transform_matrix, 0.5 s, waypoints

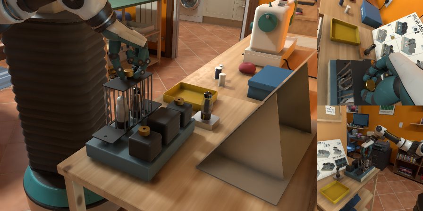R 475 -489 974, 0 1 -100, 78 63 0, 16, tips 15 29 124, 24 59 125, 6 61 125, -10 40 61, -21 40 55. Base. Camera 703 -1124 1239, -21 86 -47, 97 24 2
matrix: -0.630 0.776 0.001 0.475 0.776 0.630 0.007 -0.489 0.005 0.005 -1.000 0.974; gripper: 0.016; thumb: 0.015 0.029 0.124; index: 0.024 0.059 0.125; middle: 0.006 0.061 0.125; ring: -0.010 0.040 0.061; little: -0.021 0.040 0.055
base: 0.000 0.000 0.000

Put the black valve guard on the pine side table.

matrix: -0.582 0.813 -0.009 0.478 0.813 0.582 0.008 -0.499 0.012 -0.002 -1.000 1.062; gripper: 0.001; thumb: 0.016 0.047 0.118; index: 0.022 0.052 0.122; middle: 0.006 0.051 0.121; ring: -0.010 0.041 0.057; little: -0.021 0.041 0.052
